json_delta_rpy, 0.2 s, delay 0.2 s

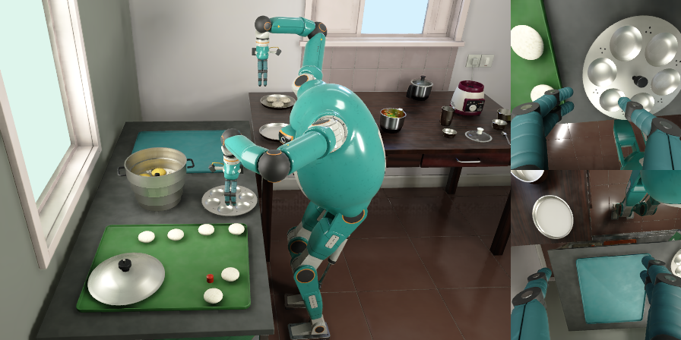R 245 -365 331, 0 0 -100, 0 100 0, 126, tips 0 -75 146, 12 74 147, -12 74 147. L 377 227 83, 0 0 -100, -13 -99 0, 64, tips 0 41 145, 12 -40 147, -12 -40 147. Base. Camera 369 1680 1046, -4 -86 -51, -100 4 2

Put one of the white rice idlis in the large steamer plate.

{"left": {"position": {"x": -5.9, "y": 34.8, "z": -9.1}, "rotation": {"roll": -0.1, "pitch": 0.1, "yaw": 2.7}, "grip": 0.52}}
